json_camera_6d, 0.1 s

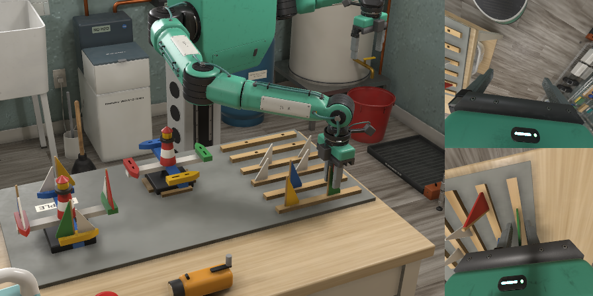R 296 87 1763, -1 87 49, 41 45 -79, 29. L 466 -313 2112, -1 87 49, 78 -30 54, 110. Base. Camera 1833, 1 -88 -48
{"right": {"position": [0.296, 0.087, 1.763], "rotation": [0.910, -0.196, 0.365, 0.414, 0.445, -0.794], "gripper": 0.029}, "left": {"position": [0.466, -0.313, 2.112], "rotation": [-0.620, -0.386, 0.683, 0.784, -0.298, 0.544], "gripper": 0.110}, "base": [0.000, 0.000, 0.000]}

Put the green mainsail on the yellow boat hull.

{"right": {"position": [0.296, 0.096, 1.768], "rotation": [0.910, -0.196, 0.365, 0.414, 0.444, -0.794], "gripper": 0.029}, "left": {"position": [0.466, -0.313, 2.112], "rotation": [-0.620, -0.385, 0.683, 0.784, -0.299, 0.544], "gripper": 0.110}, "base": [0.000, 0.000, 0.000]}
